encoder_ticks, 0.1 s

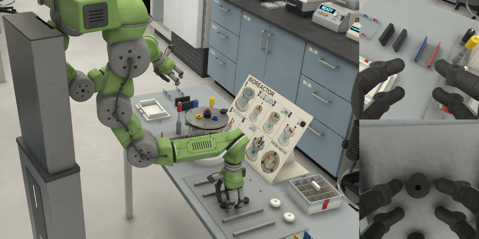R joints 24 -16 30 81 40 -118 -64, 391 -336 16, 0 0 -100, 18 98 0, 36, tips 18 -26 147, 18 26 146, -18 26 146, -18 -26 146. L joints -3 -39 68 89 16 -93 133, 535 224 247, 64 17 -75, 25 -97 0, 32, tips 18 24 147, 18 -24 147, -18 -25 147, -18 24 147. Torso joints 787. Base. Camera -481 -1223 1033, 51 71 -49, 82 -57 3
2321,1871,2392,2969,2498,709,1321,36,18,-26,147,18,26,146,-18,26,146,-18,-26,146,2014,1603,2820,3056,2228,992,3567,32,18,24,147,18,-24,147,-18,-25,147,-18,24,147,787,0,0,2048

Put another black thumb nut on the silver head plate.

2322,1870,2391,2970,2498,710,1320,32,18,-22,146,18,24,146,-18,24,146,-18,-24,146,2014,1603,2820,3055,2228,992,3567,32,18,24,147,18,-24,147,-18,-24,147,-18,24,147,787,0,0,2048
